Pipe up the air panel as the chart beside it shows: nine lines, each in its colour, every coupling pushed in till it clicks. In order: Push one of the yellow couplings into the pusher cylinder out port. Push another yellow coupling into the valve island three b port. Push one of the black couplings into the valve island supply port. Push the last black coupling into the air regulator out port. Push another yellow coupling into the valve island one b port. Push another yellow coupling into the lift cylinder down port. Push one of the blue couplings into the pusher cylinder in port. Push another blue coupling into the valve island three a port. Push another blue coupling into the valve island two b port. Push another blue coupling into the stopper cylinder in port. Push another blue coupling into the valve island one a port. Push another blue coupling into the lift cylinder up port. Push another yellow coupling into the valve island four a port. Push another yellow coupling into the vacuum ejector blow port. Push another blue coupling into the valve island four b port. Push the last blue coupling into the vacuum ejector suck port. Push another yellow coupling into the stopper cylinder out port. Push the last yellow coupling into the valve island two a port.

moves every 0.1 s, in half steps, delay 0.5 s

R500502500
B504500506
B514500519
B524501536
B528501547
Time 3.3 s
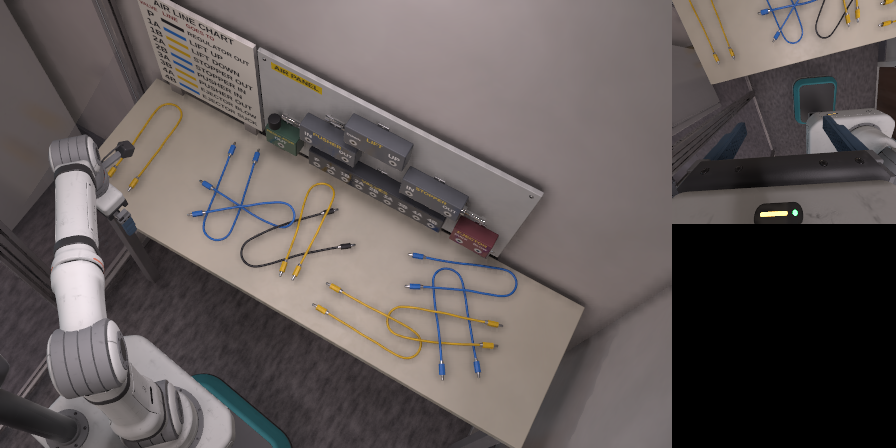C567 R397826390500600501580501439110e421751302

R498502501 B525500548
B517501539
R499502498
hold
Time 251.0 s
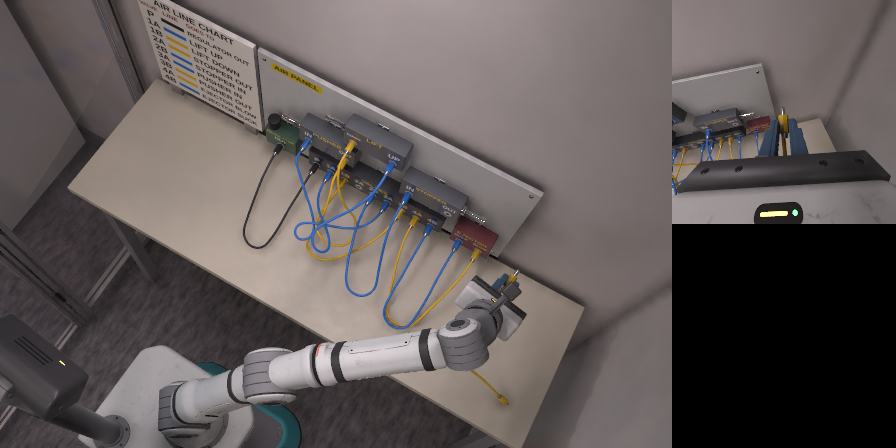C567 R589812356551559563578500437013e480826312

R476592585492492506500
R480588587495494503500
R483582585497496502500
R488574577
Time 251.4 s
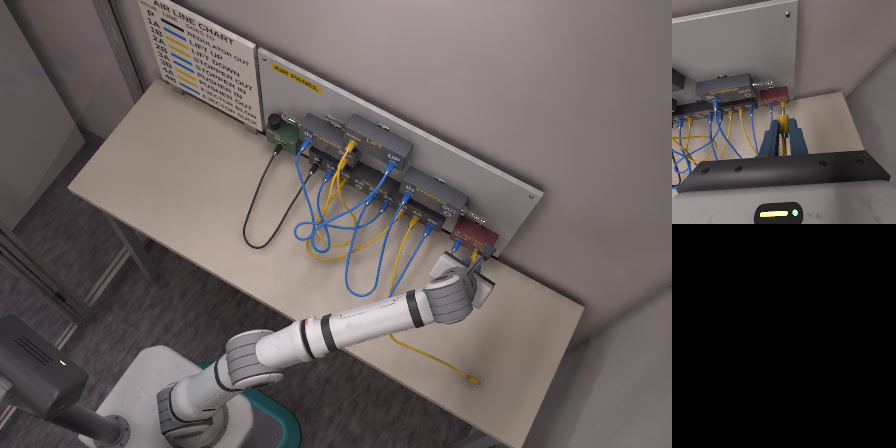C567 R577832371536577553583500444013e473823319

R491558560498498501500
R491538540
R496520519
R497508507
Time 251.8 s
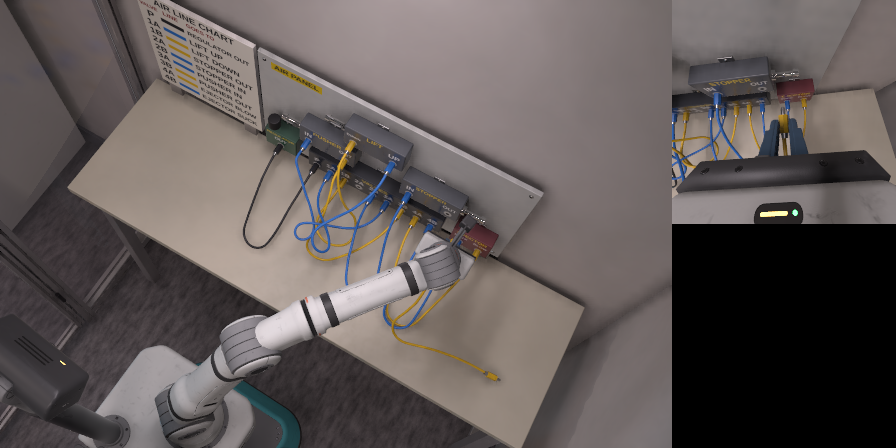C567 R572851390529581550586500450013e472823325

hold
hold
hold
hold
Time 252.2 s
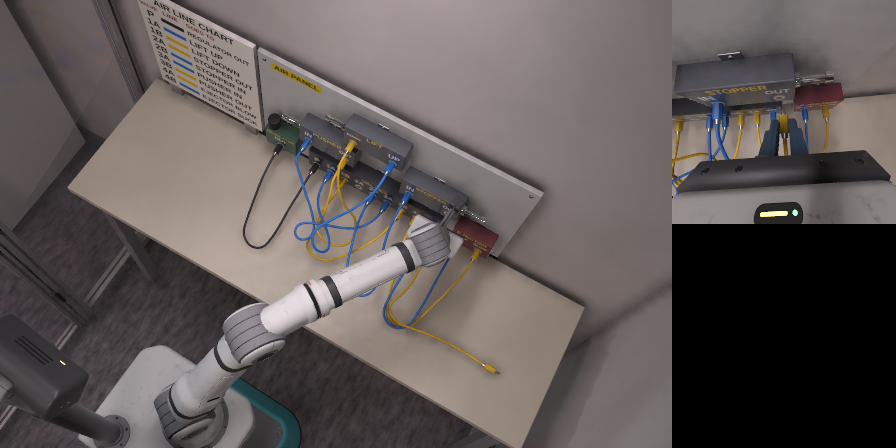C567 R570864403528582549587500451013e473825331

hold
R502500503
R506500508
R507500510500498500500
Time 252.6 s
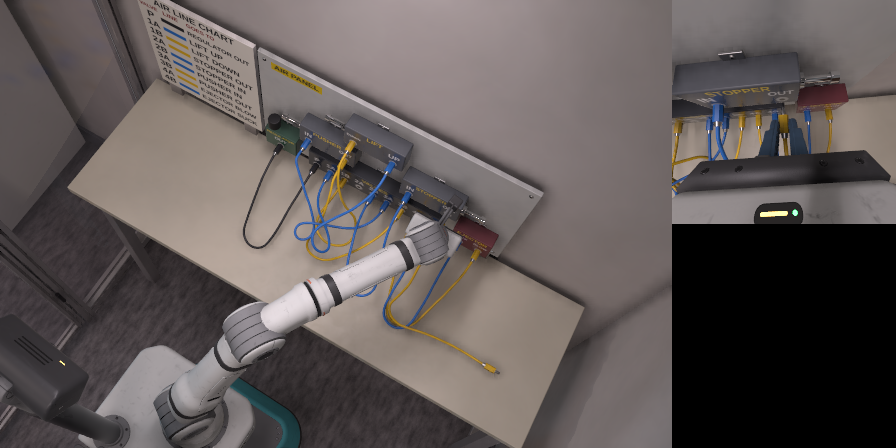C567 R570865404528582550587500451013e473825331

R505500511
R504500509
R507502510
R507502510
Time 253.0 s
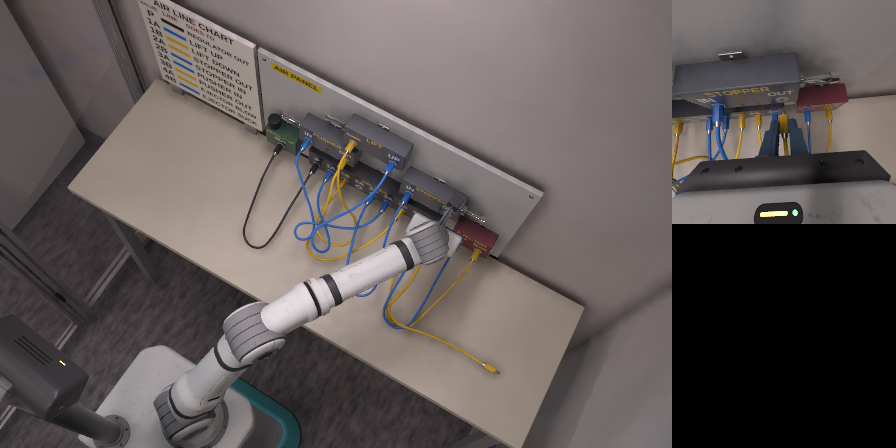C567 R570864404528582550587500451013e473825331

R507502510
R506502513
R507502514
R507502514
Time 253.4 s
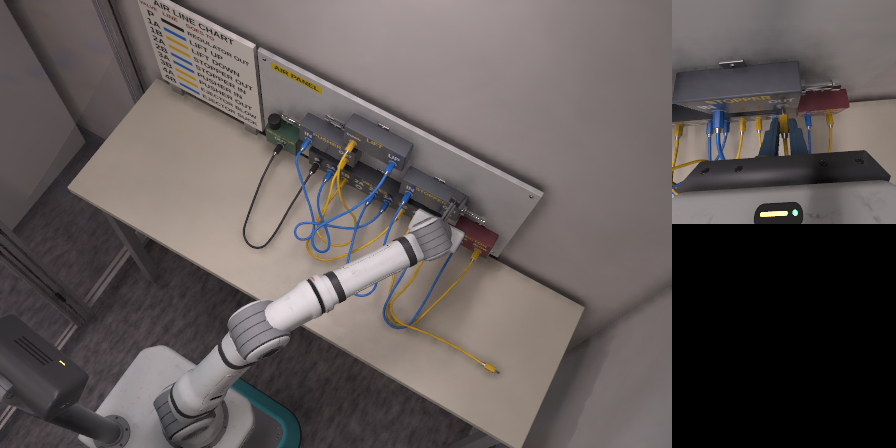C567 R571864407527582550588500452013e475827333

R510502518
R512504521
R513504523
R513504523
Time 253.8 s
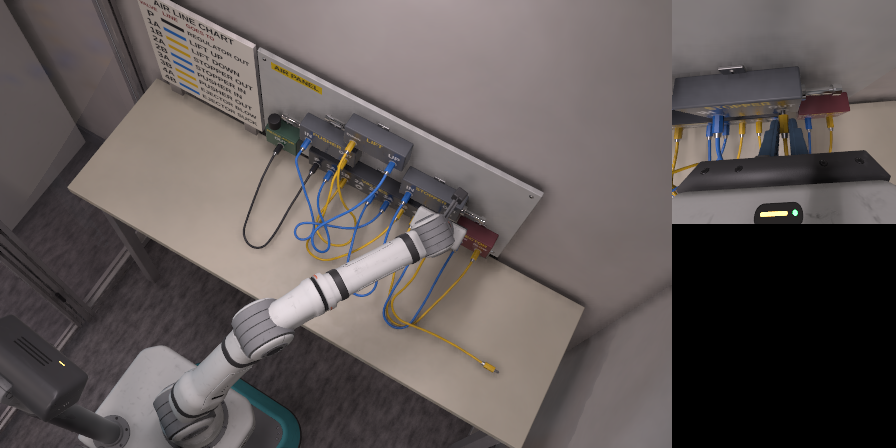C567 R572864408527583549588500452013e477828334

R512504521
R510504518
R507504514
hold
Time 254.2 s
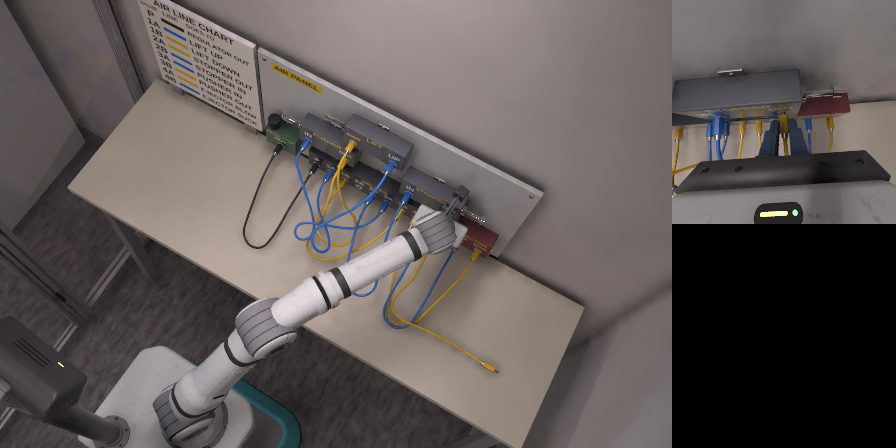C567 R573864408526584548588501452013e478830336

hold
hold
hold
hold
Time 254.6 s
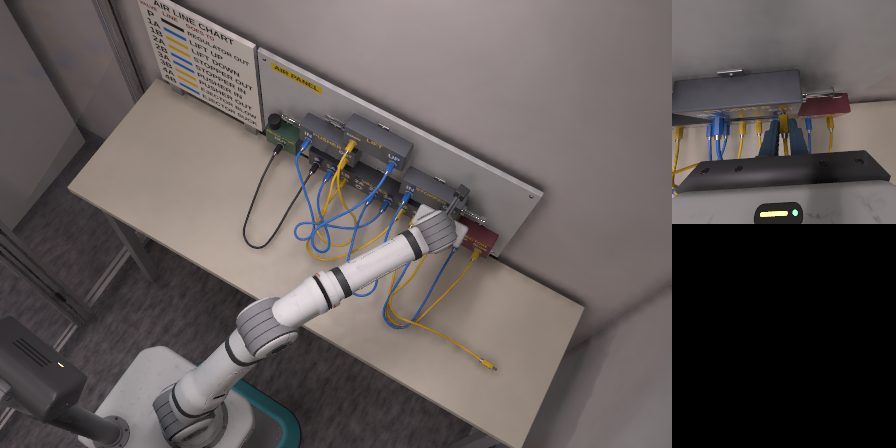C567 R573864409526584548588501452013e479830336

R510504518
R513504523
R515504526
R515504529
R515504529
R514504527
R512504521
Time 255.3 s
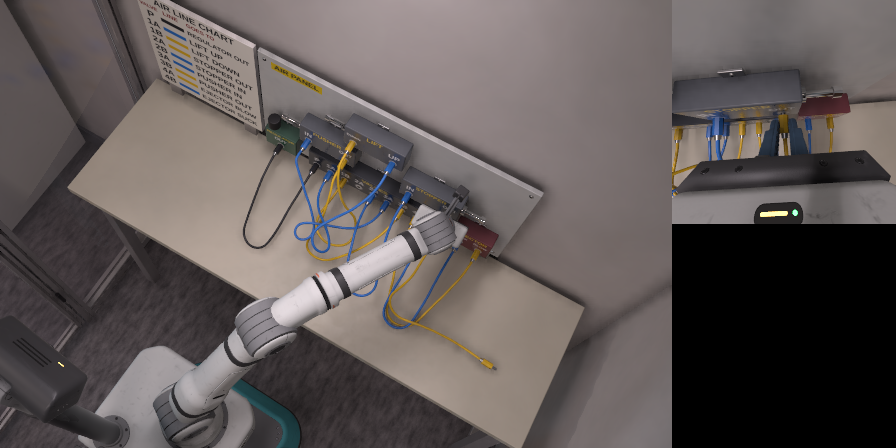C567 R573864409526584548588500452013e478830335

R510504518
R509504516
hold
hold
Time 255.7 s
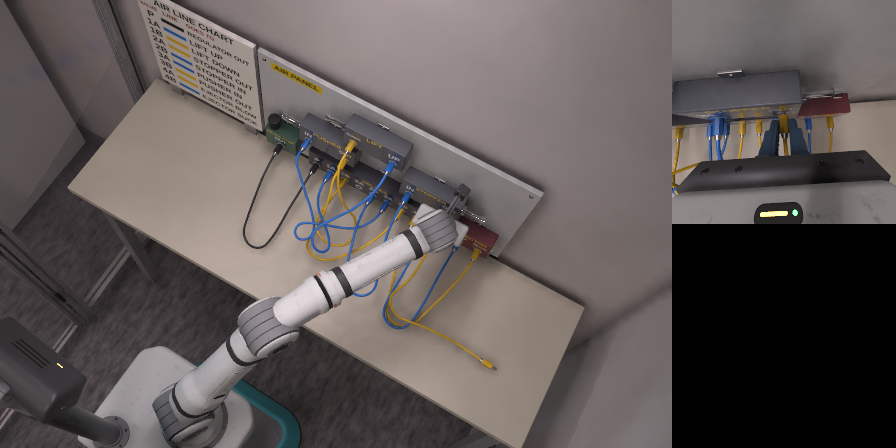C567 R573864409525585547588501452013e479831336

R502506503500500500500
hold
hold
hold
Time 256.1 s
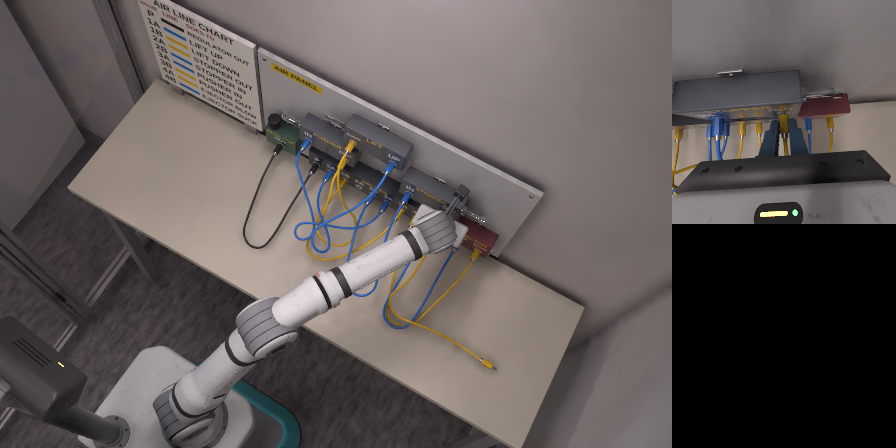C567 R573864409526584548588500452013e478830336

R501504502
hold
hold
hold
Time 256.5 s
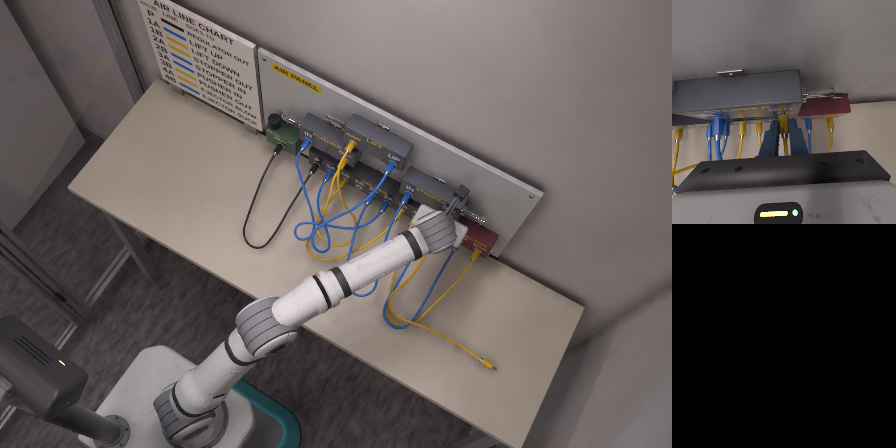C567 R573864409526584548588501452013e478829335

hold
R500502500
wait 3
R500502500500500500510
R500502500500500500508
hold
R500502500
hold
R500502500503500498500
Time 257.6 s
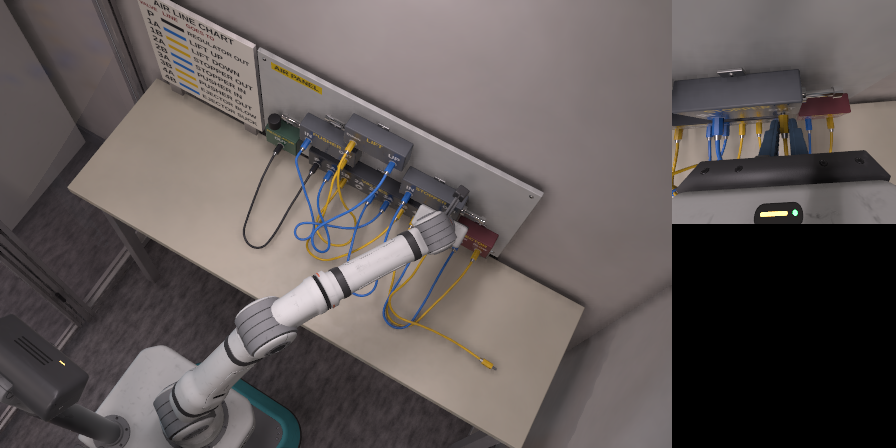C567 R573864409526584548588501452013e478829335

hold
hold
hold
R500502500500502500479
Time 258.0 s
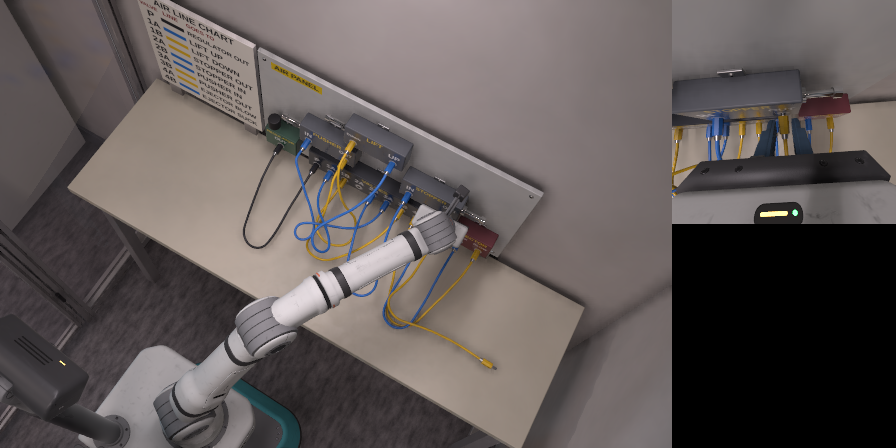C567 R573864409526584548588501452021e478829335

hold
hold
hold
hold
R502502503
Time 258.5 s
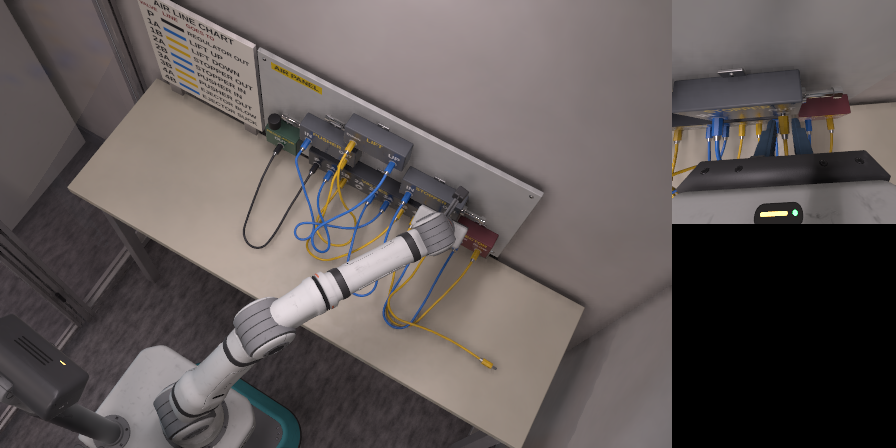C567 R573864409527583550588500452021e477829335

R505502507
R505502511
R507502514
R511504519503500498500
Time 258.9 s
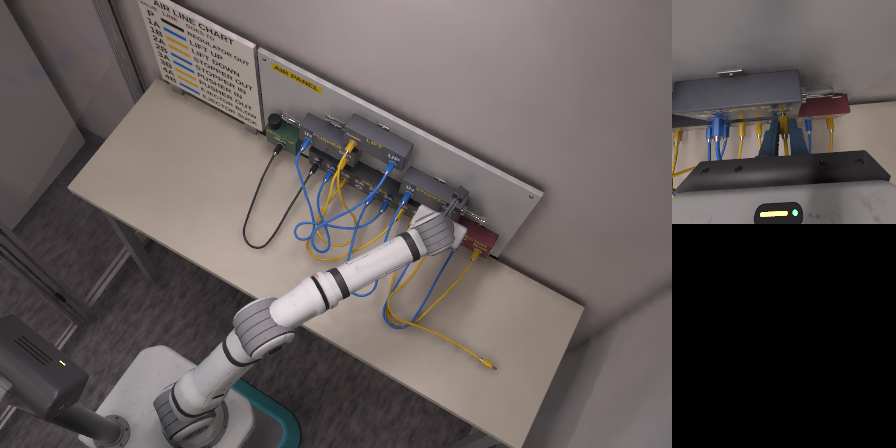C567 R573864409527583549587500451013e477829335

R513504523
R512504521
R510504518
R509504516
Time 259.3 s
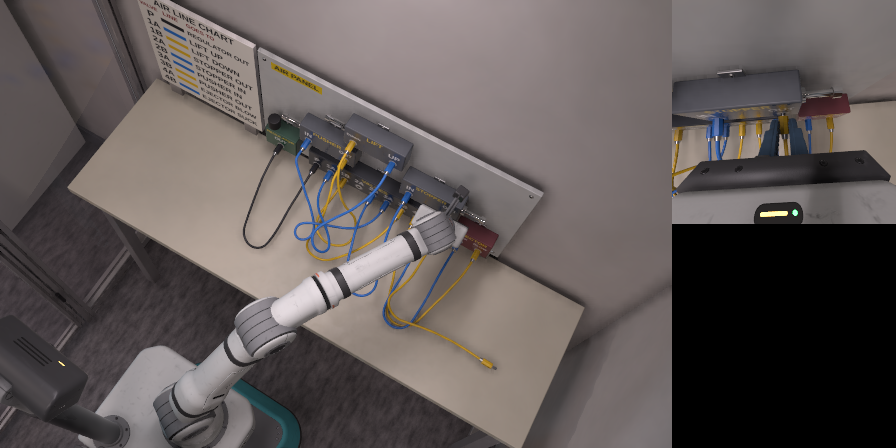C567 R573864409526583549587501451013e478829335

R506504513
R505504507
R503504505
hold
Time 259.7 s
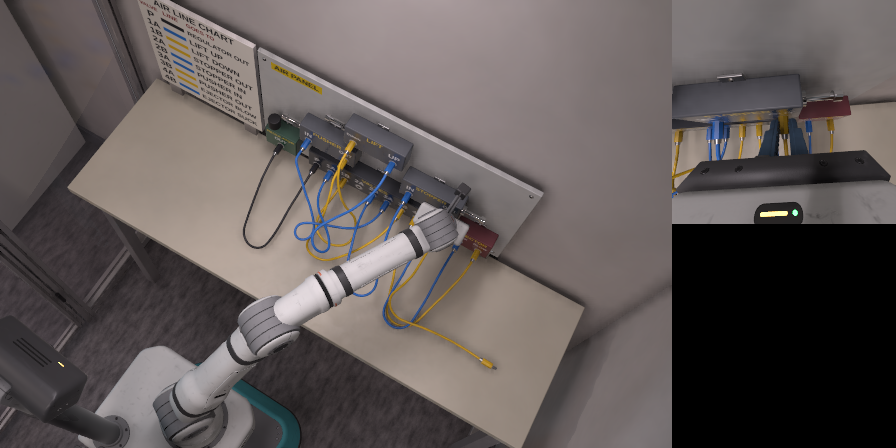C567 R573864410526584548588501452013e479831337

hold
hold
R501504502500500500500
hold
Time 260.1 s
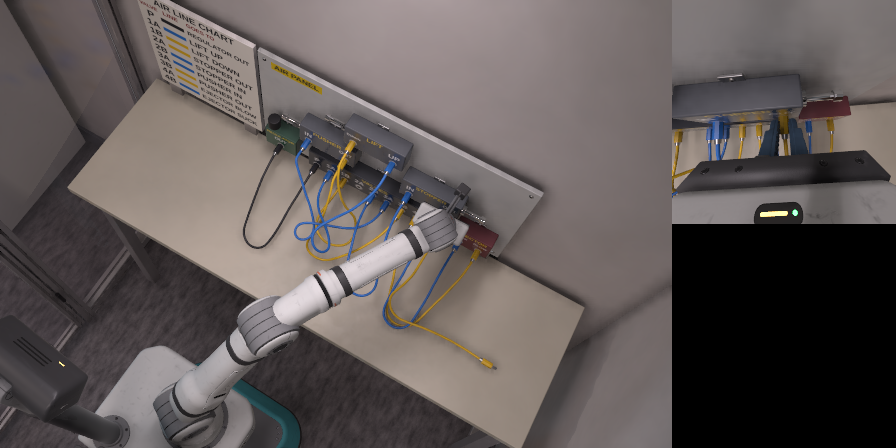C567 R573864410526583549588501452013e479830336

hold
hold
R500502500
hold
hold
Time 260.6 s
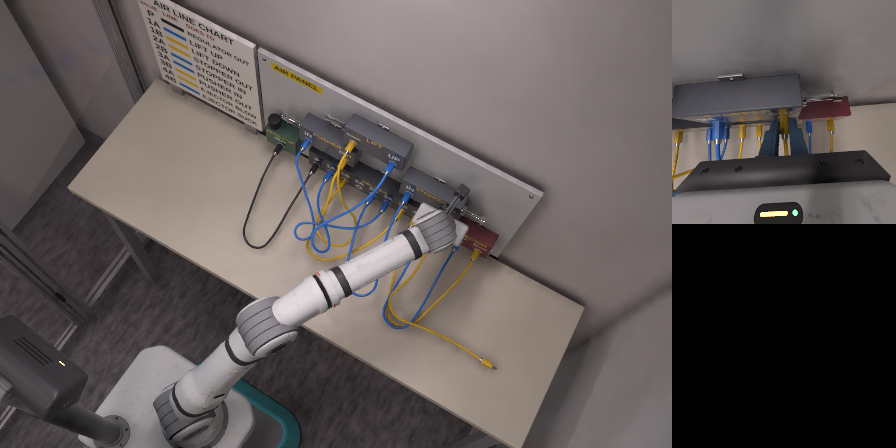C567 R573864410527583549588500452013e478830336

hold
R500502500500500500515
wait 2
R500502500
hold
R496492491502500499500
R491476480502502499500
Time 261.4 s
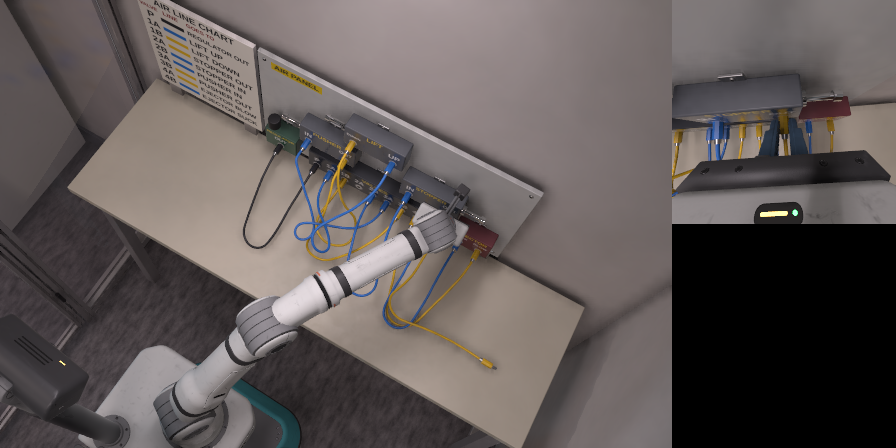C567 R573864410527583549588500452017e478830336

R487448463500512500500
R486428451498528501500
R503444437499544498500
R524482425499556498500
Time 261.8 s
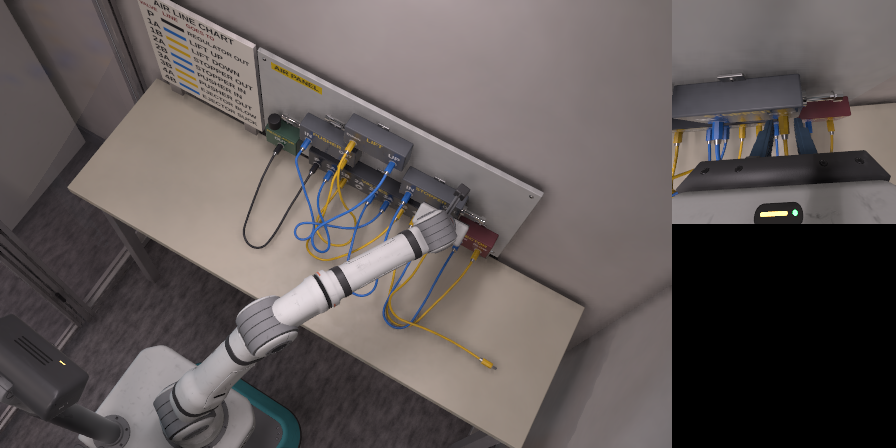C567 R573864410527583549588500452028e478830336

R543518419500562500500
R550536417502564499500
R553546415501566497500
R555554411499566498500
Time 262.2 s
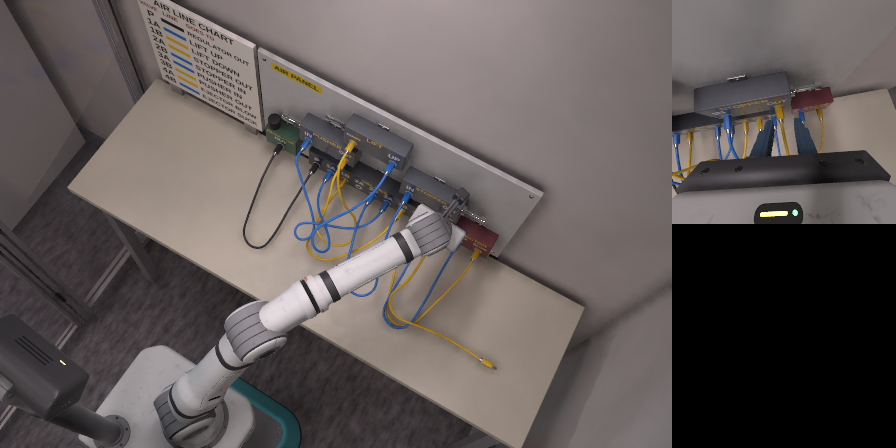C567 R571852401534583545580500440028e473826332

R557564410497564499500
R555572408497562499500
R554580409500560500500
R551586411500556500500
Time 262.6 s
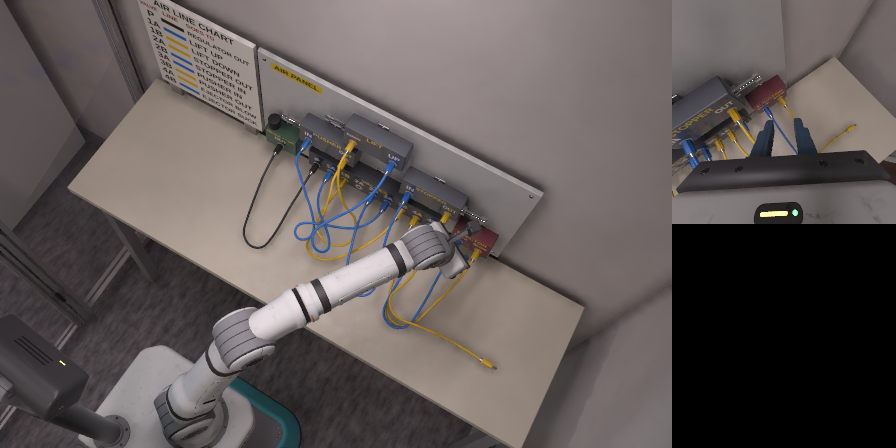C567 R580856383551582526544501410028e468822327

R547592414498552501500
R543596419498550501500
R539598427500544500500
R533596438499538498500
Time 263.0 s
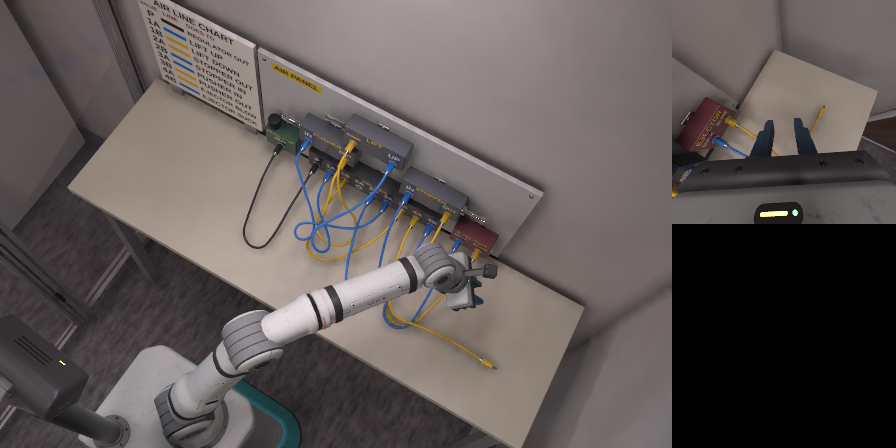C567 R592869364557582499499500400028e472824327

R519582457499526498500
R509566482
R501538494500502500500
hold
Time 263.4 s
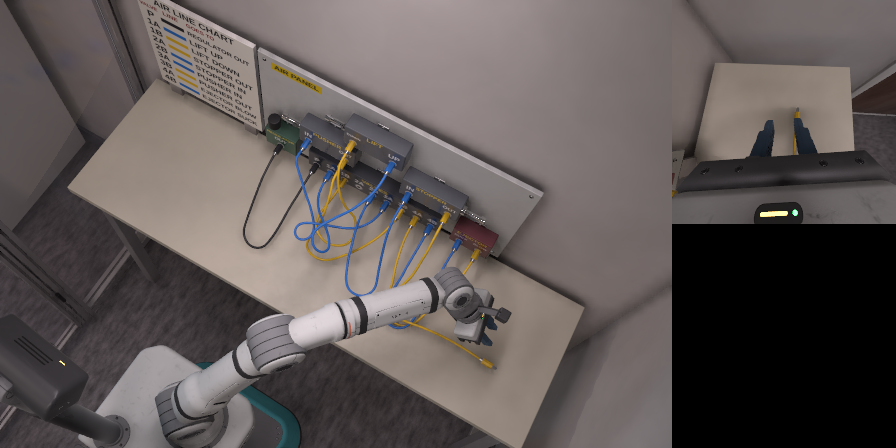C567 R602889346552583478461500408028e483830327

hold
hold
hold
R496522501500498500500
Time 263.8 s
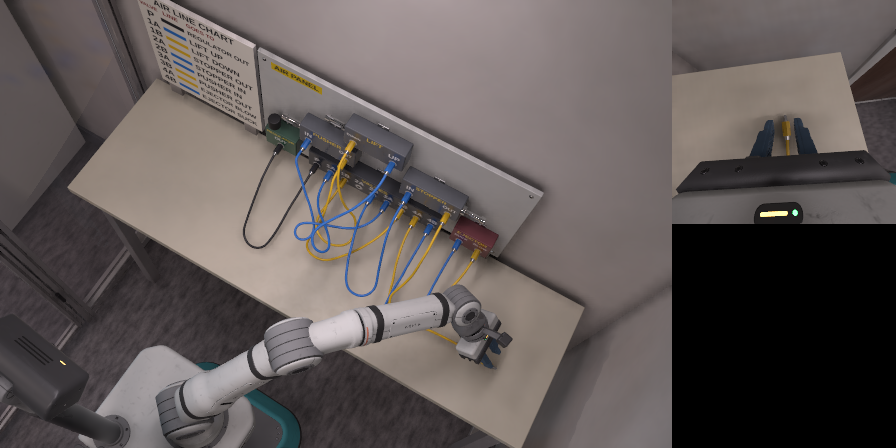C567 R605904338549582470447500415028e491836328

R494540502500496500500
R496548501500496500500
R498544501
R498526501
R498510501
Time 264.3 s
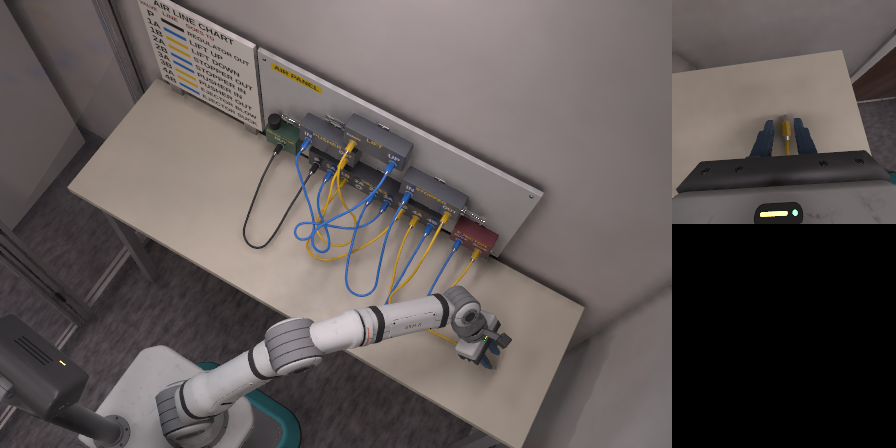C567 R605905338549582470447500415028e491836328

hold
hold
hold
R500502500500500500472
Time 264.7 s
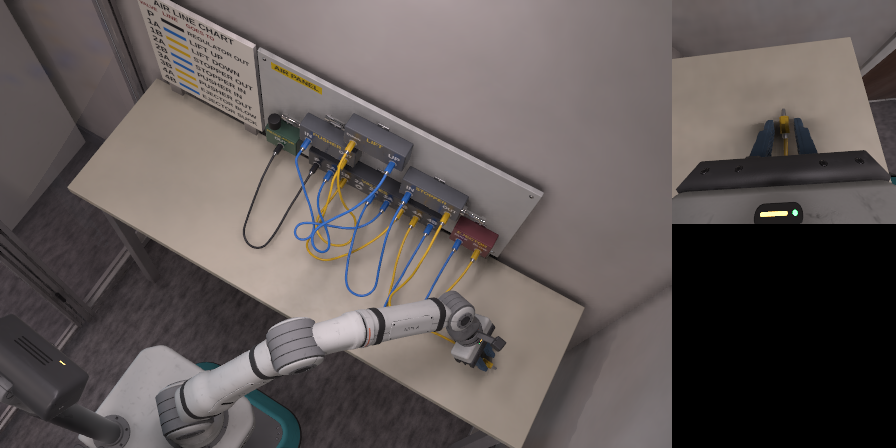C567 R605914339549582471449500414028e492837328

hold
hold
hold
hold
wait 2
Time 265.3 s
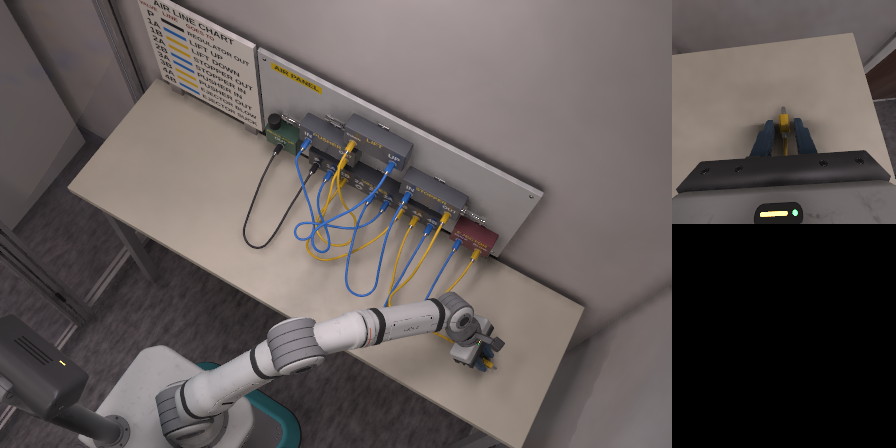C567 R604915339549582472449500414028e492837328

hold
R500480500
R498454501500498500500
R490424510500494500500
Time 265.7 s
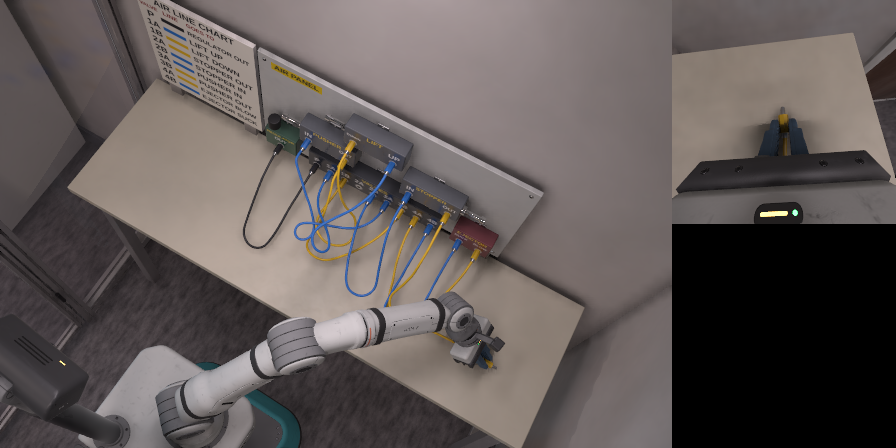C567 R604915339549582472449500414013e492837328

R479406522500488500500
R466396538500480500500
R452398550500470500500
R438408558498464501500
R427416560501458502500
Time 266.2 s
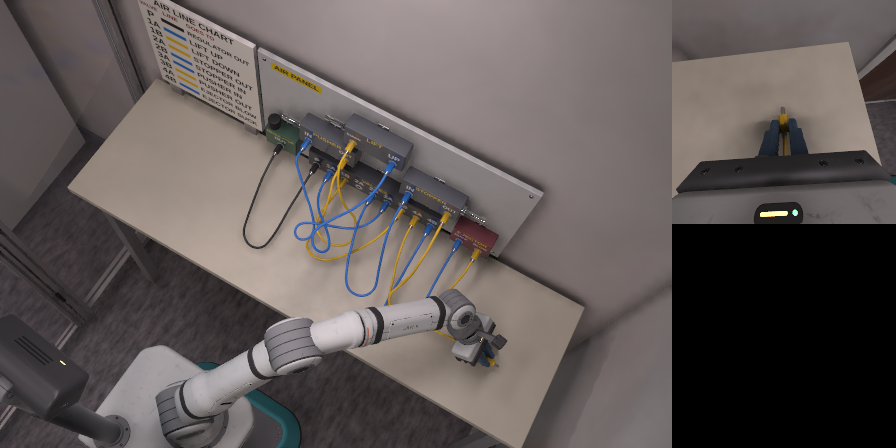C567 R604908339549582472450500413013e491836328

R415430564501450502500
R405444563500442500500
R398456563502440499500
R396462565502438499500
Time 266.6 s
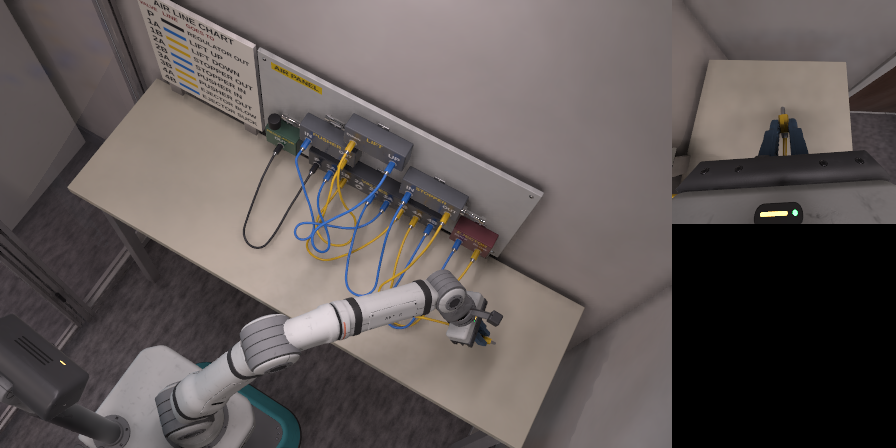C567 R596886348554582481467500406013e480828327

R395466566500436500500
R397470569501436502500
R399476575501436502500
R403486582501440502500
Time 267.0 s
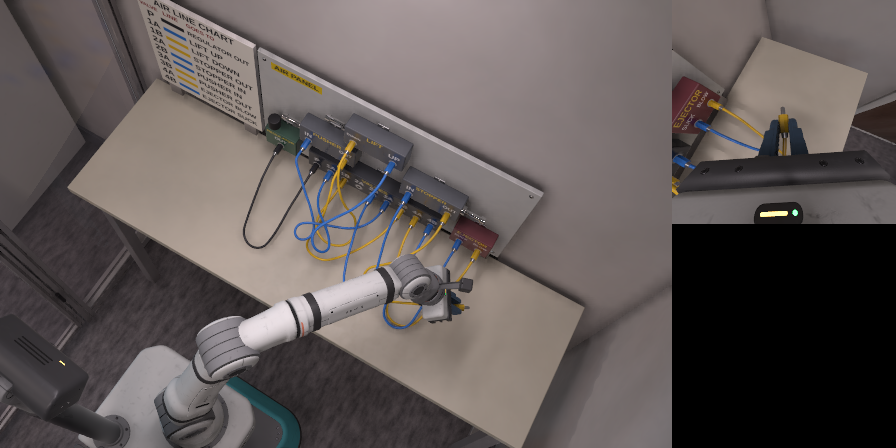C567 R577871362558582502505500400013e462819322

R412508590499448503500
R425530598499458503500
R440552603499470503500
R450566603501480502500
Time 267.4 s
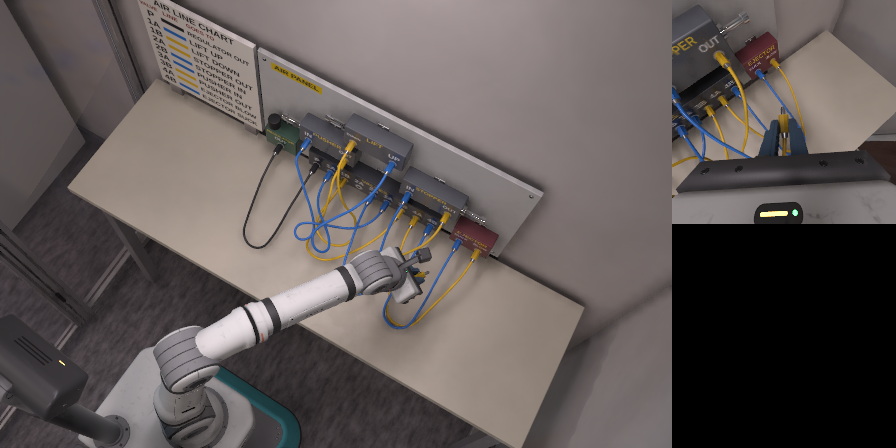C567 R554864376551581528549499413013e445814316

R457574603501484502500
R459574602499486503500
R460570596499486503500
R461564588500488500500
